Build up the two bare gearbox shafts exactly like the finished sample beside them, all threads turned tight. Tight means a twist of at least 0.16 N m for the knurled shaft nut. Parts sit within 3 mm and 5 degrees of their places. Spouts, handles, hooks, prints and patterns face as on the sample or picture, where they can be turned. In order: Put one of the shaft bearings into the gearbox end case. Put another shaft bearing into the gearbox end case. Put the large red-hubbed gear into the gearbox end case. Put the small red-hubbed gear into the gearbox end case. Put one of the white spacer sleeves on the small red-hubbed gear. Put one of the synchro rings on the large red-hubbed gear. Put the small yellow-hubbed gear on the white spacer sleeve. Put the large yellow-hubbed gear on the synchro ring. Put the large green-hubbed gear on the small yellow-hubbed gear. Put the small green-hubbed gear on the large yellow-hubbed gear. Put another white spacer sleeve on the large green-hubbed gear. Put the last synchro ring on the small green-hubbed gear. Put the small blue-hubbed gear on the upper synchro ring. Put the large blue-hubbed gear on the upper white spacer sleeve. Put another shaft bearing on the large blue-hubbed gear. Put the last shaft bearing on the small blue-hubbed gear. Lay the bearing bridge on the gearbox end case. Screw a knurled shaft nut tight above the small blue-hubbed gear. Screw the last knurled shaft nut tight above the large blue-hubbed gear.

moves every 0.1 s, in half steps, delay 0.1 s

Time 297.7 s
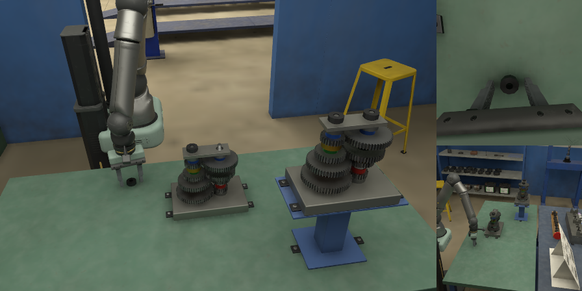C533 R425698495500600500407500464055e438560537

hold
hold
R500500500500500500460
R500500500500500500460
R500500500500500500460
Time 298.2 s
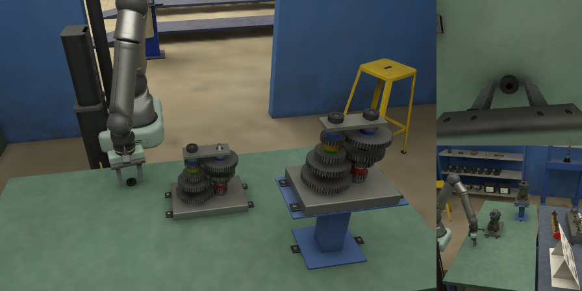C533 R425698495500600500407500464033e438560537

hold
R502490500500496500500
R508472499500490500500
R520454499500472500500
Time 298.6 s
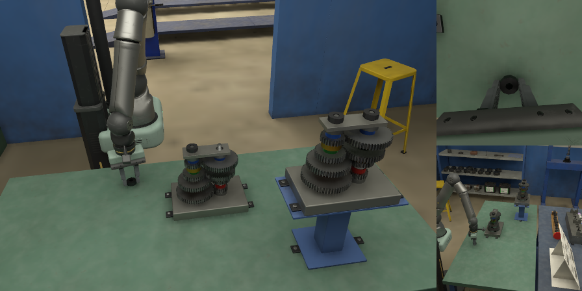C533 R425696495500600500407500462033e438559540

R536440498500446500500
R546434495500428500500
R552438496500420500500
R554444496502416500500
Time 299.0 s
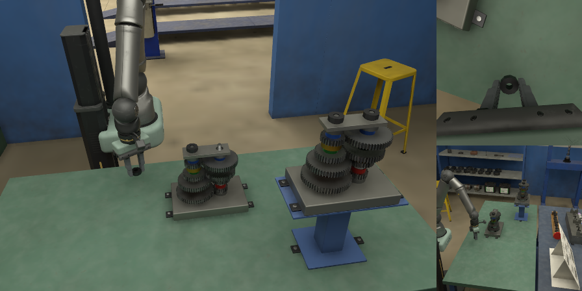C533 R435682494500600499439500421033e434553552

R554448496500416500500
R554450496500418500500
R552452498500418500500
R554454496500416500500
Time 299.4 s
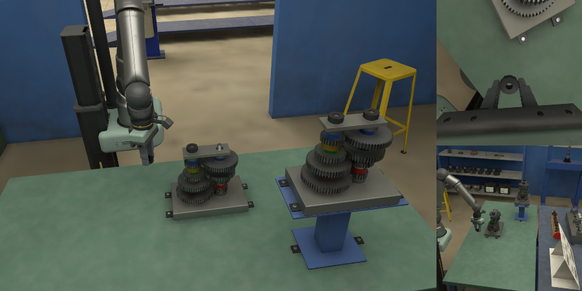C533 R447670493500600500499500400033e430550558

R554456496500416500500
R554458496500416500500
R556458493500416500500
R558456493502418500500
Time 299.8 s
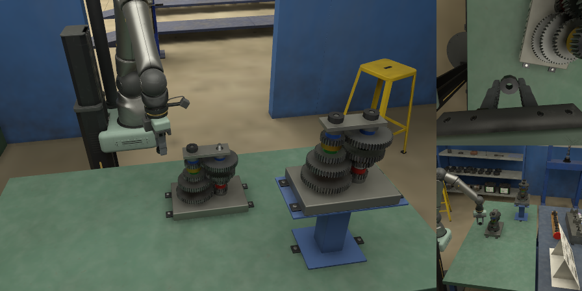C533 R457662492500600500554500416033e430550561

R559458491502418500500
R563460486500416500500
R566460484500416498500
R572460479500416498500
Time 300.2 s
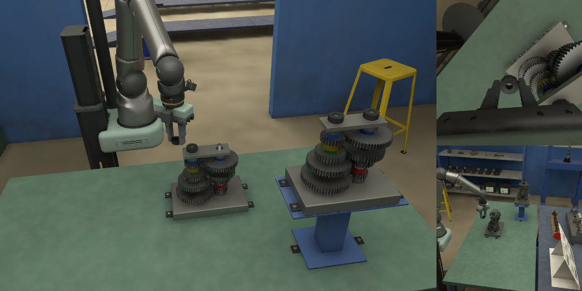C533 R471652490499600500594501465033e433551559

R579462472500416500500
R583468463500424500500
R584476455500438498500
R574486454500456498500
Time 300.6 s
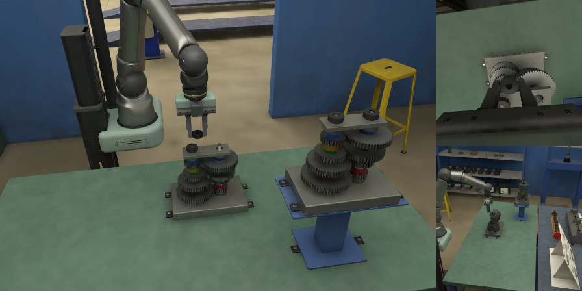C533 R489644483500600500597500524033e441555551

R557496461500474500500
R536500470500488500500
R521500481
R511500490
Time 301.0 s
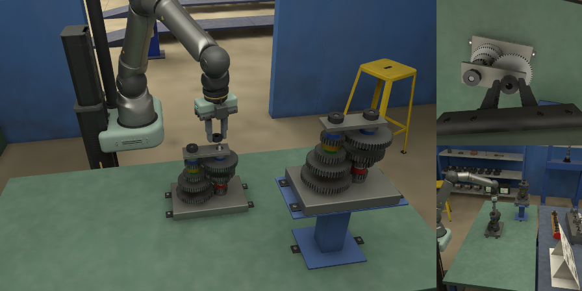C533 R500643475500600500591500541033e447560544

hold
hold
R500500500
hold
R500502498500498500500
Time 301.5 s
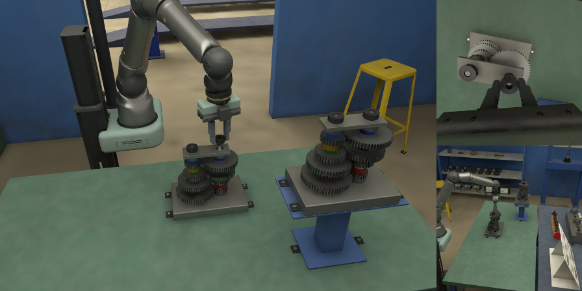C533 R501643474500600500591500541033e448560543

R500504498500494500500
R500508500500494500500
R500514500
R500514500500498500500
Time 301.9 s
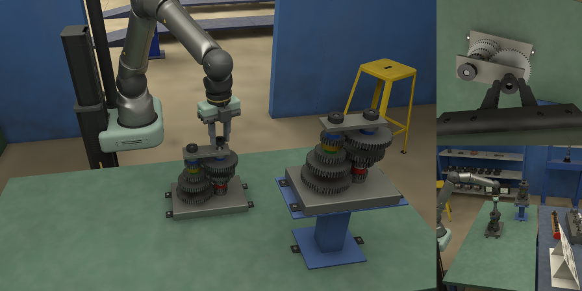C533 R501645474500600500590500544033e448561543

R500512500
R500510498498506498500
R500504498498518500500
R500498498500536500500
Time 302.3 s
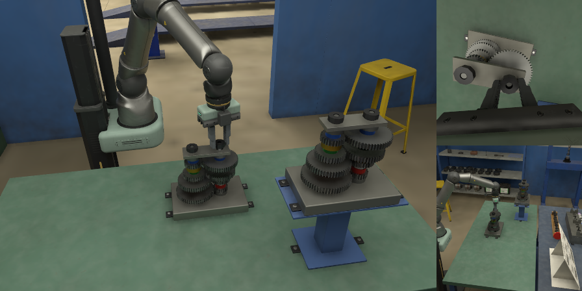C533 R501647474500600500592500539032e448561543

R500498500500556500500
R500498500500574500500
R500498502500588500500
R500498502500598500500
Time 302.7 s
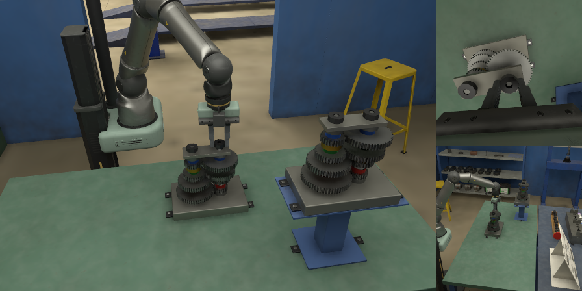C533 R500647474500600500599500485031e451561544

R500498502500602500500
R502498502500602500500
R502498502500602500500
R502498502500604500500
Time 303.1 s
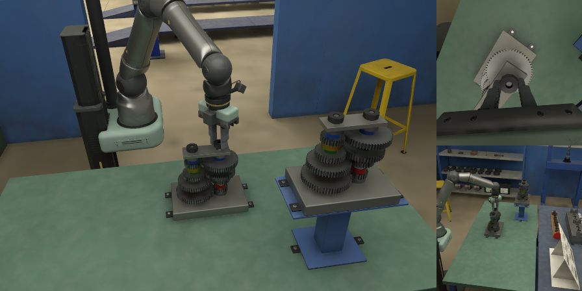C533 R500647474500600500551500414031e454561547

R502498502500604500500
R504498499500602500500
R504498499500602500500
R504498499500602500500
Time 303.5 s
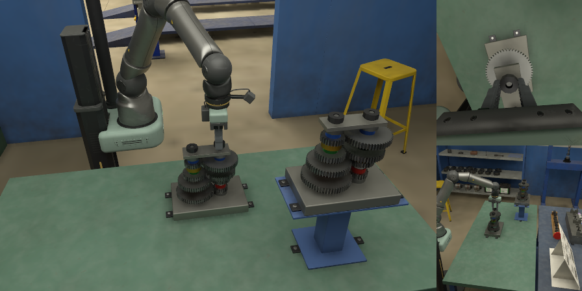C533 R500647474500600500484500401031e457562549

R504498499500602498500e524508514
R504498497500602498500
R504498497500602500500
R504498497500604500500
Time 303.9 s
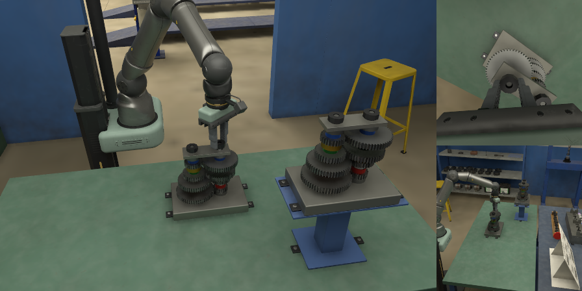C533 R500647475500600500414500449031e462564552

R503498495498604498500
R503498495498602500500
R503498495500602500500
R503498495498602500500
